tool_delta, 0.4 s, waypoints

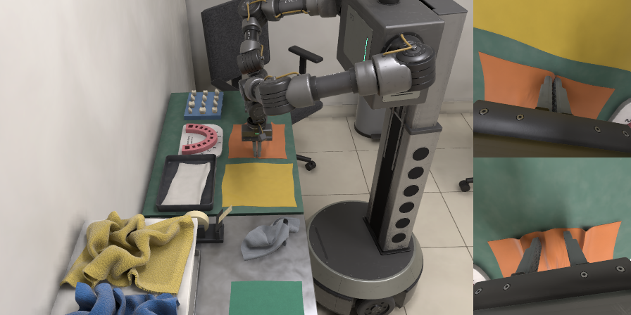R 41 1082 1556, 0 100 0, 100 0 -1, 39. L 27 1082 1363, -1 100 0, -100 -1 1, 3. Base. Camera 1096, -3 63 78, 100 5 0

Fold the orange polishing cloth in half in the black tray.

R501499503500500500494 L500500503500500500503 B500500500
